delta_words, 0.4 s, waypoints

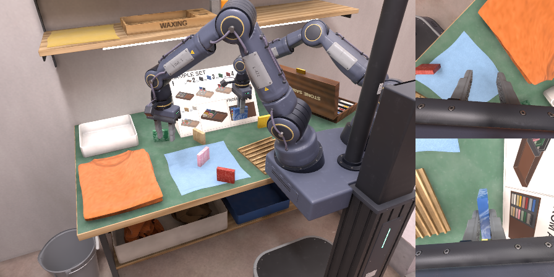R 130 675 1272, -1 100 0, -36 -1 93, 14. L -169 582 915, -1 100 0, -91 -1 41, 40. Base. Camera 1614, -2 55 84, 100 4 0

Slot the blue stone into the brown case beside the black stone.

R right 125 up 82 away 29 cw 15 tipright 1 close 14 L right 0 B500500500
